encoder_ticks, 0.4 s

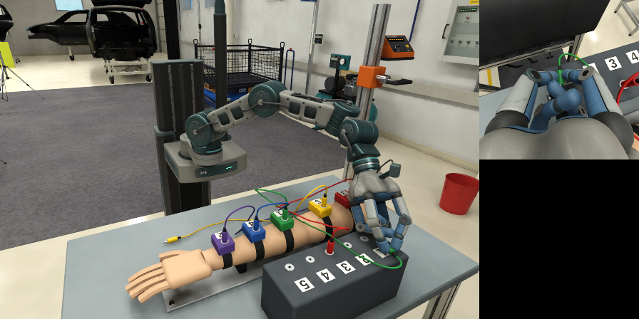R joints 4 -38 53 54 42 33 151, 844 164 128, 68 -22 -70, -69 -51 -51, 0, tips 0 -15 159, 20 0 160, 0 -14 130, 24 0 98. Torso joints 535. Base. Camera 1150 -339 552, -81 40 -42, 44 90 1
2097,1618,2653,2661,2521,2421,3768,0,0,-15,159,20,0,160,0,-14,130,24,0,98,535,0,0,2048

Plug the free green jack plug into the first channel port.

2047,1686,2630,2698,2501,2414,3771,0,0,-1,153,3,0,152,0,-18,127,23,0,99,535,0,0,2048
